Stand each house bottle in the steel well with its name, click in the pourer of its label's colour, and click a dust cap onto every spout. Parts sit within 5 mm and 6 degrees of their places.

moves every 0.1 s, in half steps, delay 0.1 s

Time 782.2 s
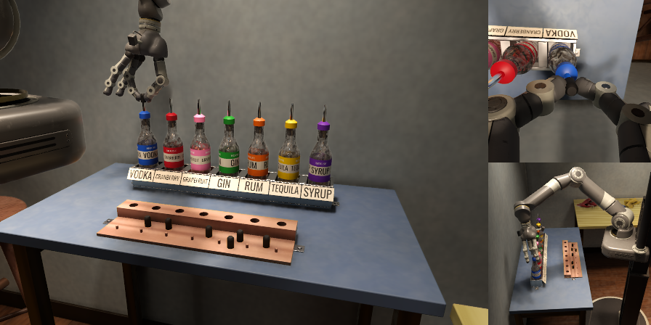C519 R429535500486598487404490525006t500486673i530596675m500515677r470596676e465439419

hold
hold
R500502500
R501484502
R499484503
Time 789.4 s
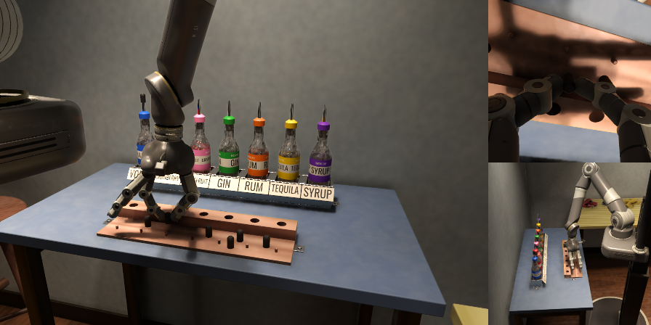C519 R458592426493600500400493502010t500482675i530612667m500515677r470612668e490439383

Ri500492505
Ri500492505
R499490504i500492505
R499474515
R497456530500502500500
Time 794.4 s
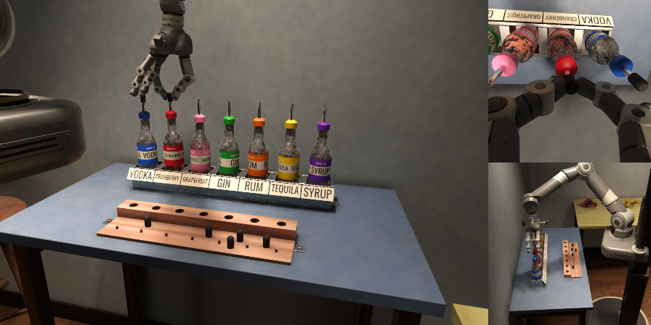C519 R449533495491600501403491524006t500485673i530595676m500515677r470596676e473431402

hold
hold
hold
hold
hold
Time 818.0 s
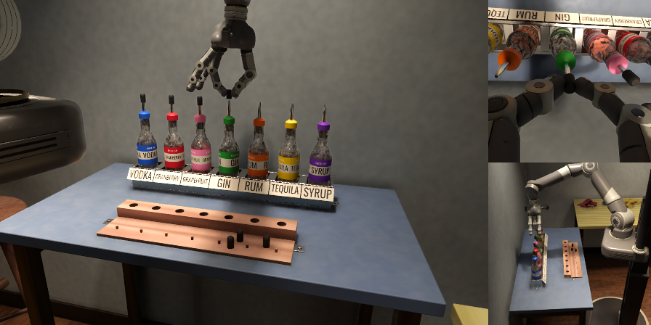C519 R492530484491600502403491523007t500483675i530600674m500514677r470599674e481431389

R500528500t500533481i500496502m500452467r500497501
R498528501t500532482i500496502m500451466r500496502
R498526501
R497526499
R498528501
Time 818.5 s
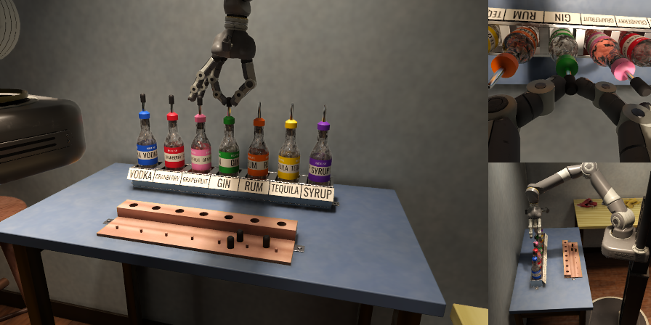C519 R492535484491600502403491523006t500485674i530596676m500515677r470596676e483434391

hold
hold
R499502498
R499484498e501498496
R500482500
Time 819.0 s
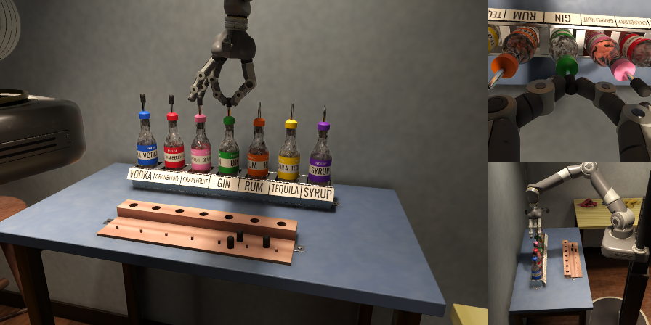C519 R492535484491600502403491523006t500485674i530596676m500515677r470595676e483434390

hold
hold
hold
hold
hold
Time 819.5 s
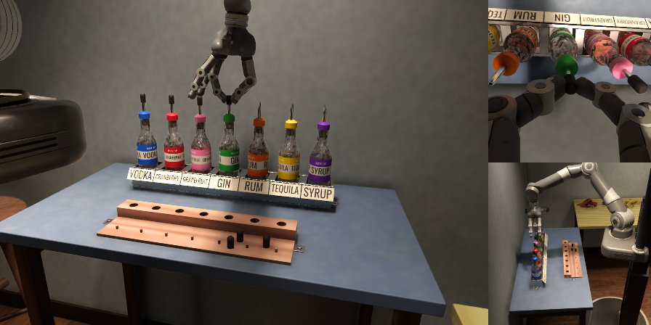C519 R492533484491600502403491523006t500485674i530596676m500515677r470595676e483433390

hold
hold
R500504500t500525487i500499500m500461477
R500510500t500509496m500485494
Rt500499500i500501500m500501500
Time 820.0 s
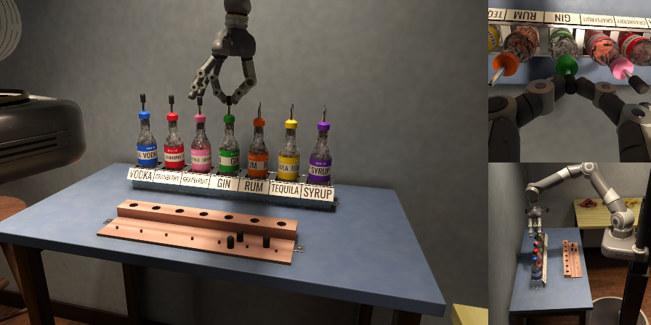C519 R492534484491600502403491523007t500485674i530595676m500515677r470595676e483434390

Rt500498500i500501500m500501500
Rt500497500m500502500
R499494498t500497500m500503500
R499482498t500493501i500514492m500507500r500514492
R499470490t500491501i500517490m500506500r500517491
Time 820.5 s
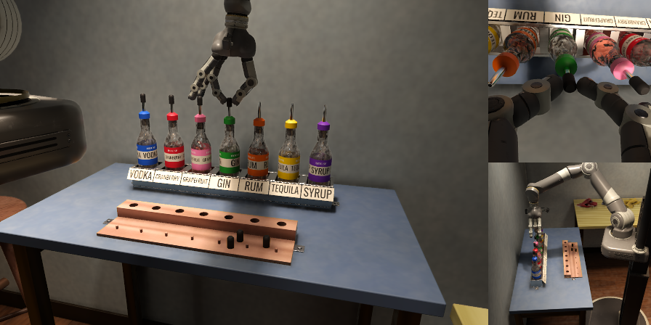C519 R492534484491600502403491523015t500480675i530596676m500519678r470595676e483434390

R504474465500498500500i500519489r500520488
R508488439500496500500t500497501i500516489r500516489
R511518421500494500500i500512491r500512490
R511548417498494501500r500509493
R509564422498494501500i500505496
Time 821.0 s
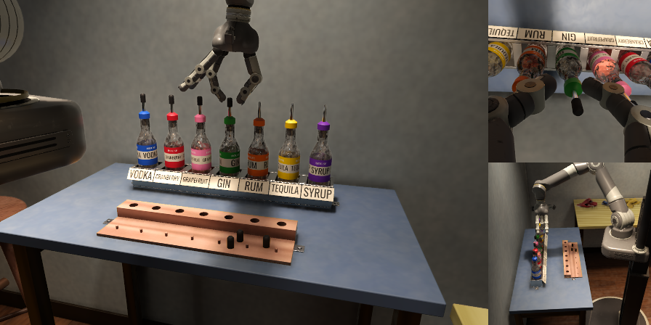C519 R494533469491600502402491520027t500473676i530621661m500524678r470621660e481428380

R510570426500494500500e517508455
R510574426499494498500e520512458
R510574426499494498500i500501499
R509574428500494500500
R509574428500494500500
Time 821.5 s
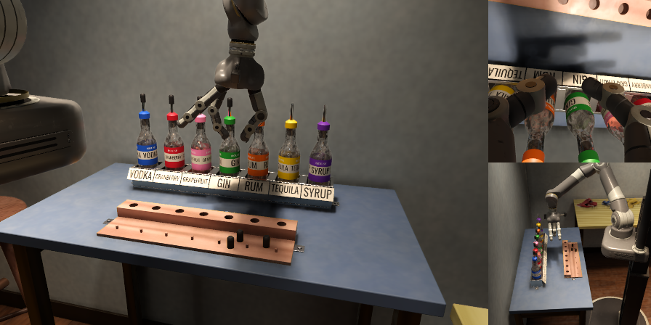C519 R496553448492600501401492514027t500474676i530624657m500524678r470624657e486429368

R511574427500494500500
R510574426499496498500
R506572427499496498500
R507572429500494500500e520526471
R507572429500494500500e523530472
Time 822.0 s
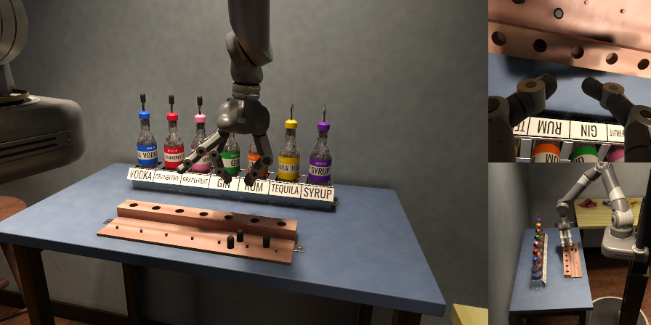C519 R499573428492600501401492509027t500474676i530624657m500524678r470624657e490434360

R507568431499494498500e520526477
R506554446e514520485
R502538461500498500500
R502518480
hold
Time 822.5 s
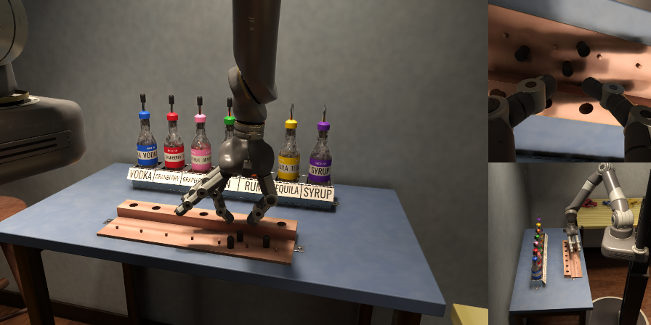C519 R500589413492600501400492505027t500474676i530624657m500524678r470624657e495441354

R500500500
hold
R501502502
R498518501
R496536501
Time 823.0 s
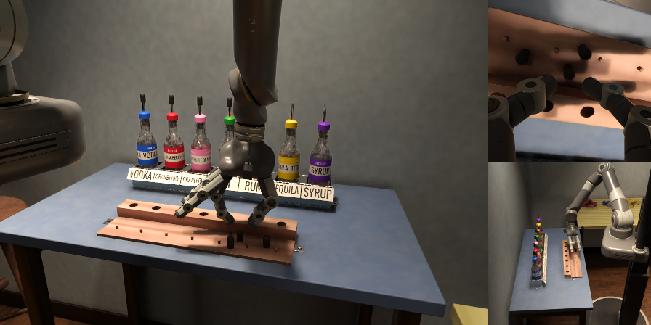C519 R500589413492600500400492505027t500474676i530624657m500524678r470624657e496442354

R498536501
R498524501
R497512499
hold
hold
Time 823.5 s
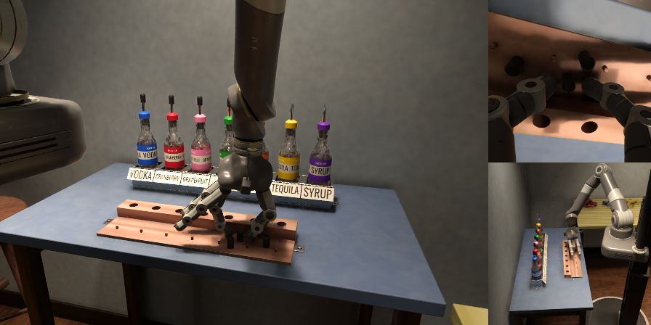C519 R500596413492600500400492505027t500474676i530624657m500524678r470624657e499446357

hold
Rt500505500m500495500
hold
Rt500505500
Rt500505500m500495500
Rt500505500m500495500
Rt500505500m500495500
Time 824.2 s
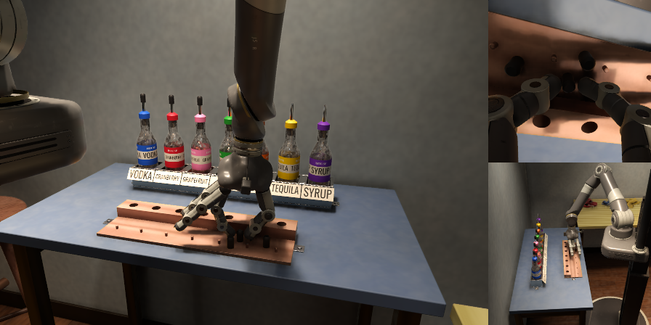C519 R500596413492600500400492505016t500479676i530624657m500519678r470624657e499446357

Rt500501500m500499500
Rt500503499i500498501m500495498r500499501
Rt500505497i500494505m500491496r500495504
Rt500507497i500493506m500488495r500493506
R500492500i500492506m500489496r500493506
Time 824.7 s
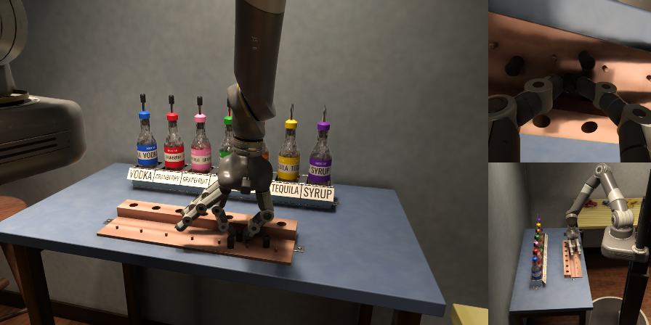C519 R500596413492600500400492505011t500482676i530622659m500516678r470623658e499446357

R500478500t500507497i500492506m500489496r500492506
R500476500i500492506r500492506
R500488500i500492505r500492506
Rt500507498i500492505r500492505
Ri500492505
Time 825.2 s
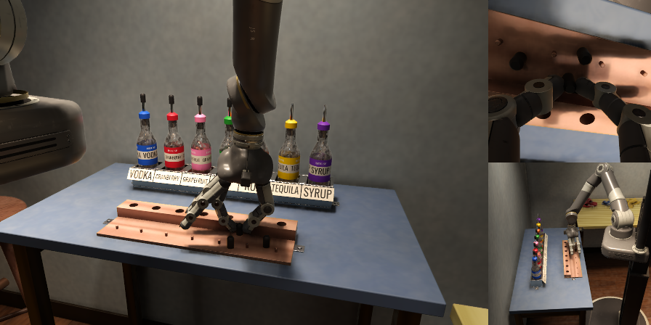C519 R500592413492600500400492505009t500483675i530611668m500515677r470612667e497443356

Ri500492505r500497502
R500488506i500492505r500495503
R502470518
R505450534500502500500r500497501
R508432552500506500500i500499500r500499500
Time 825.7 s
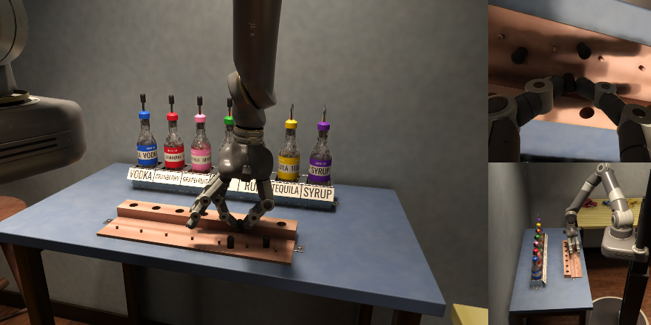C519 R500589415492600500400492505009t500483676i530599675m500515677r470603673e496442356

R510420564500506500500r500498501e480472510
R509416568500504500500r500496502e481474512
R507416569500506500500i500498501e480476517
R510416570500506500500
R510416570500506500500i500497501r500498501
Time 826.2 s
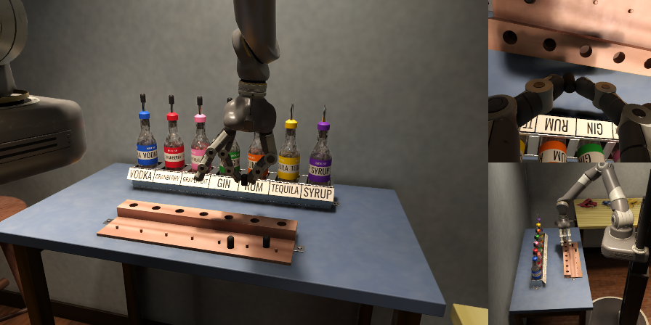C519 R502568432493600501401493510009t500483676i530598675m500515677r470599675e490434359

R510418570501506502500
R510420572501506502500
R513420574500506500500
R515422575500506500500
R514424577500506500500e497502543
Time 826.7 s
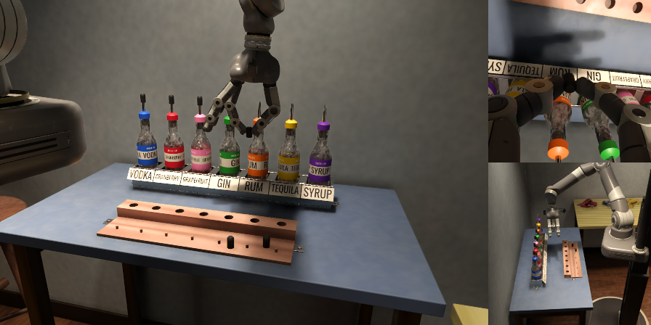C519 R505545452493600501402492516009t500483676i530594676m500515677r470597676e485429367

R517432579500506500500
R522442583500508500500
R523460579500508500500
R521482565
R515496539499502498500
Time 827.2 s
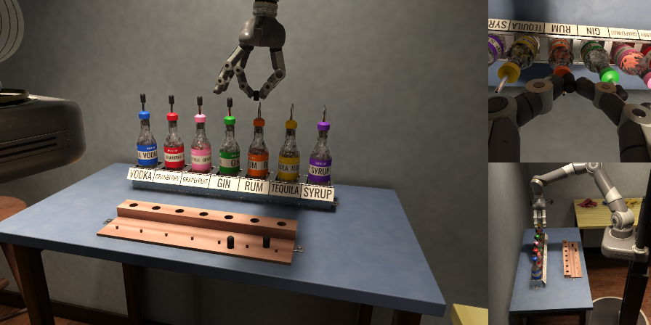C519 R510527474492600502403492523009t500483676i530594676m500515677r470597676e485432383

R507500515
R501500502502502499500
hold
hold
R502510499t500515493i500505498m500477489r500502498
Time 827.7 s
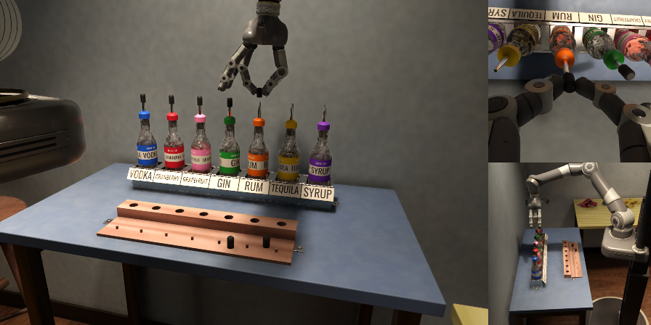C519 R512527479492600502403492524009t500483676i530594676m500515677r470597676e485435387

R501520497501500504500t500527486i500507497m500461477r500504498
R501524497t500533481i500504498m500452468r500502499
R502526499t500533481i500499500m500452467r500499501
R500528500i500496501m500451466r500496501
R500528500i500497502r500497501
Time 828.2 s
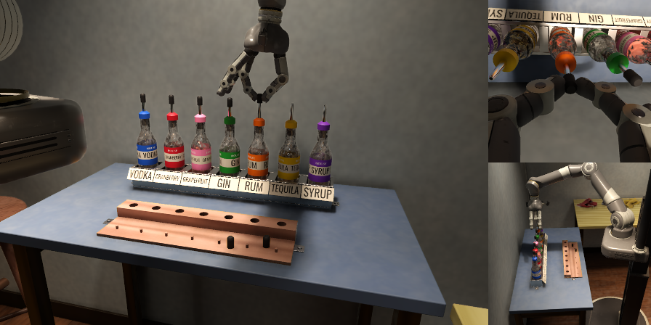C519 R513532479490600502403490524006t500485674i530599674m500515677r470599674e487437387

R500526500i500498501r500497501e510514499
R497526499
R498528501
hold
hold
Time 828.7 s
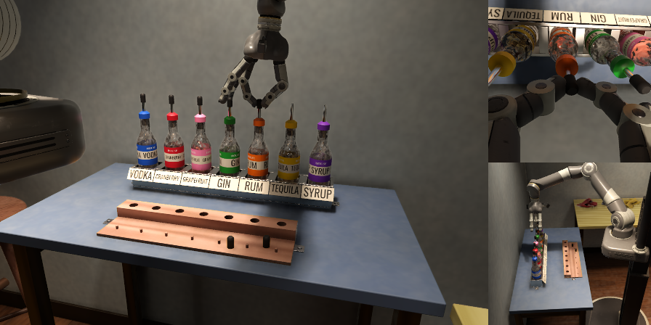C519 R513535479491600503403490524006t500486673i530595676m500515677r470595676e488439387

R500502500
R499484498
R498482501
hold
hold
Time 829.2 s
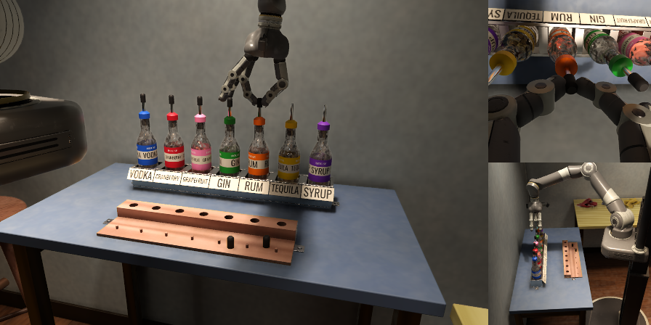C519 R513534479490600502403490524006t500485674i530595676m500515677r470595676e488438387

hold
hold
hold
hold
hold
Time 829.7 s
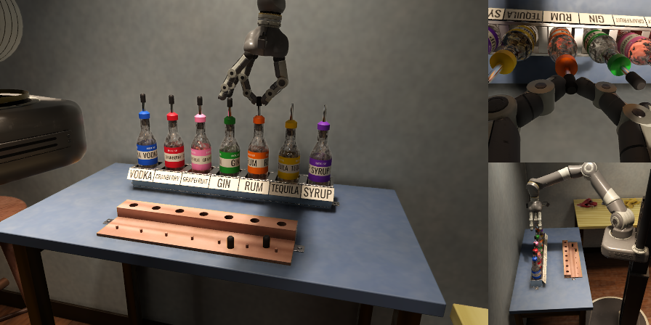C519 R512533479490600502403490524006t500485674i530595676m500515677r470595676e488438387

hold
hold
hold
hold
hold
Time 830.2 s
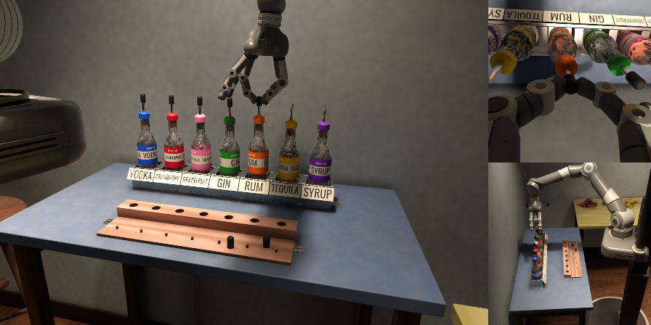C519 R512533479490600502403490524006t500485674i530595676m500515677r470595676e488438387

hold
hold
hold
hold
hold
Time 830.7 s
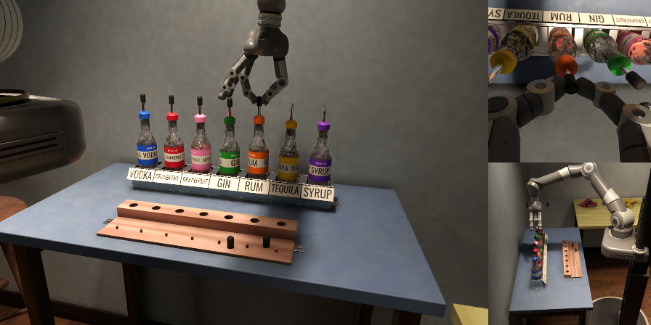C519 R512533479490600502403490524006t500485674i530595676m500515677r470595676e488438387

hold
hold
hold
hold
R500504500t500529484i500499500m500455471
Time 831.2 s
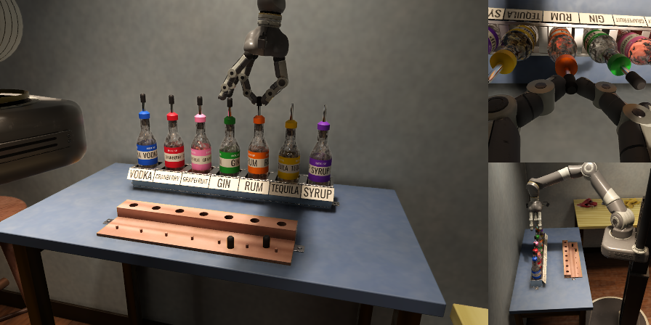C519 R512533479490600502403490524006t500485674i530595676m500515677r470595676e488438387

R500510500t500514494m500477490
Rt500499500i500501500m500499500
R499500498t500498500i500501500m500501500
R499498498t500498500m500502500
R499496498t500497499m500503499
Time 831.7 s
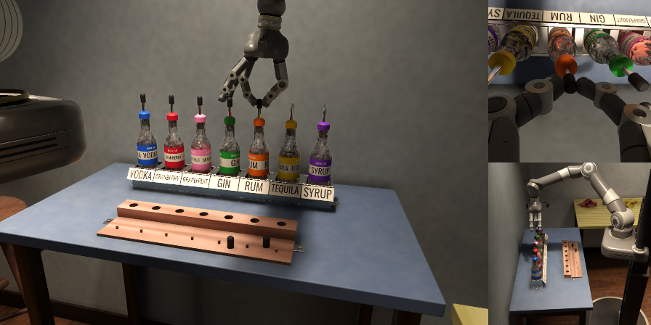C519 R513535479491600503403490524011t500483675i530596676m500517678r470595676e488438387

R499482496500498500500t500494500i500511494m500505500r500511494
R497468490500496500500t500493501i500518490m500505500r500519489
R491472465500490500500t500492502i500520488r500520488
R484492438500482500500t500496501i500518488r500518488
R483520421499478498500i500512491r500511492e499478437
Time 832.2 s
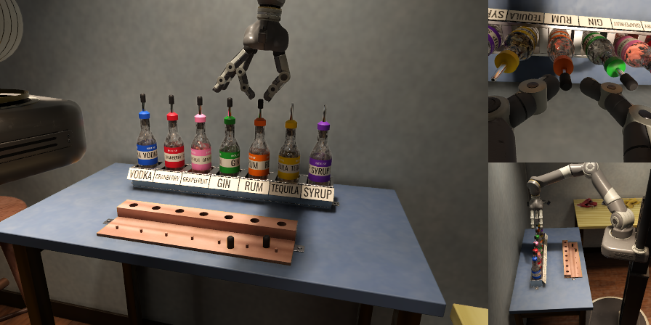C519 R511530475491600502403490520023t500476675i530611668m500522678r470611667e486434384

R480546416500476500500i500508493r500508494
R480564418500474500500t500501500r500504496
R482568422498476501500i500503497
R482570424498478501500i500503497m500501500r500501499
R482572424500478500500i500503497r500505496
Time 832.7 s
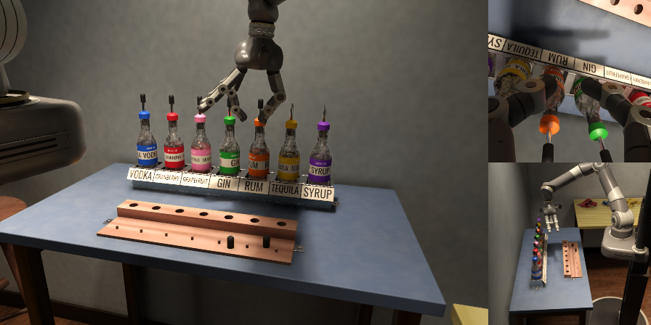C519 R506542453491600500400491497025t500474676i530620661m500523678r470621660e487431368

R484574423500478500500i500503497r500505496
R485574425500478500500i500503497e516516464
R483574428500478500500i500503497e516518465
R483574428499478498500i500503497e514518470
R481574426499478498500i500503497
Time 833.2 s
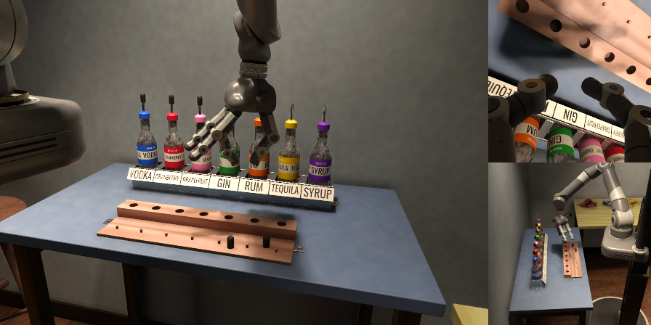C519 R502563432492600499403492476026t500475676i530618663m500524678r470624658e490434357

R481572428500478500500i500503497
R483572428500480500500i500504496
R482570430500480500500
R484554444499484498500i500506495
R490536461499488498500
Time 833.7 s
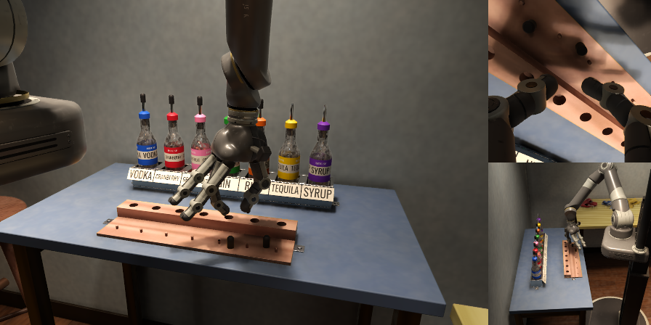C519 R497584412493600497410492456026t500475676i530615665m500524678r470623658e494439351

R494520481
Ri500505496
Ri500505496
Ri500505496
R500502500i500505496e505506496
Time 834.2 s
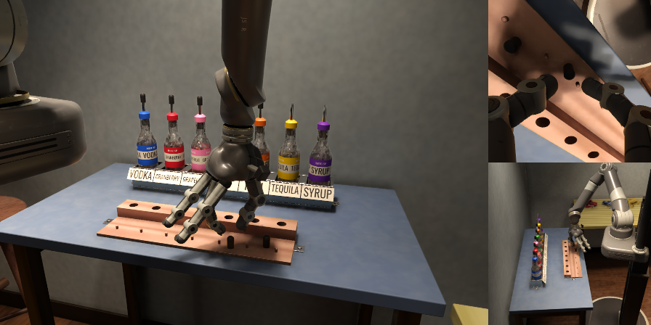C519 R495589407494600497413493451026t500475676i530620661m500524678r470623658e495441350

R499518498
R499534498
R497534499
R498524501i500502498
R497512499
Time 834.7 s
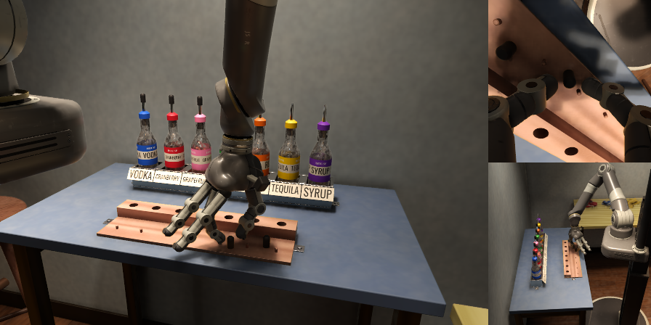C519 R495595407494600497413493451026t500475676i530623659m500524678r470623658e498445352

hold
R500500500
Ri500503497
Rt500503500i500502498m500497500
Rt500504500m500496500
Rt500504500m500496500
Rt500504500m500496500
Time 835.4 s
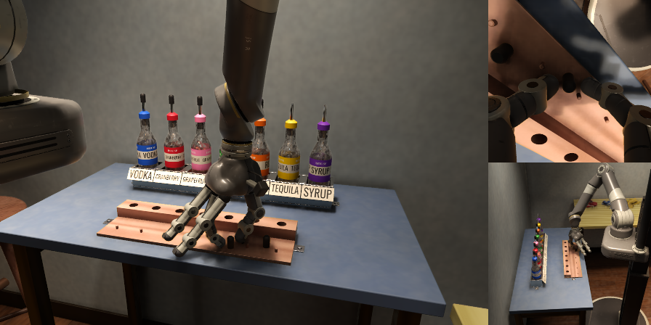C519 R495596406494600497413493452022t500476676i530622659m500522678r470623658e498446353

Rt500504500m500496500
Rt500504500m500496500
Rt500504500m500496500
Rt500499500m500500501
Rt500502499i500502498m500496498r500500499
Rt500505498i500499501m500491496r500497502
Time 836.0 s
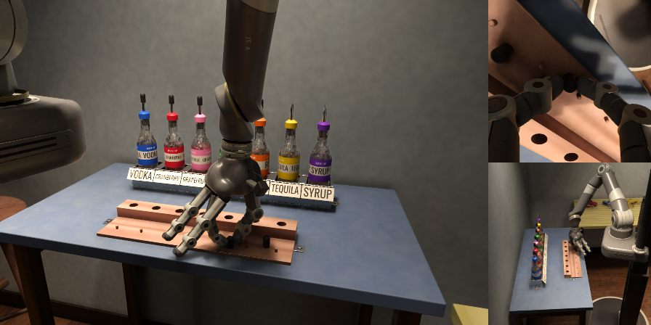C519 R495596406494600497413493452013t500481676i530622660m500517678r470623658e498446353

R500498500t500507497i500494505m500488495r500493506
R500486500i500492506m500490496r500493506
R500474500t500507498i500491507r500494504
R500480500i500493505r500494504
Ri500493505r500495503
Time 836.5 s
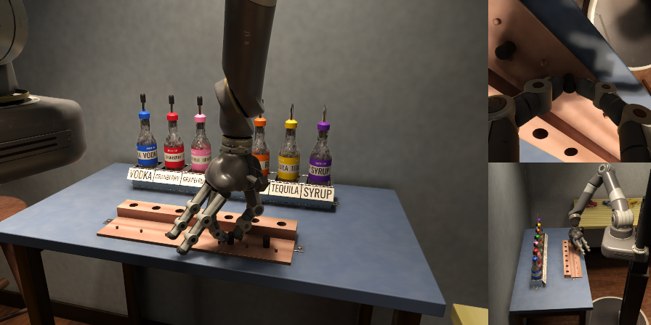C519 R495593407494600497413493451010t500482675i530614666m500515677r470613667e497444352

Ri500496503r500493504
Ri500496502r500493504
R501498502i500499501r500493504
R506484511500504500500r500494503
R512466524500508500500i500497502r500495503
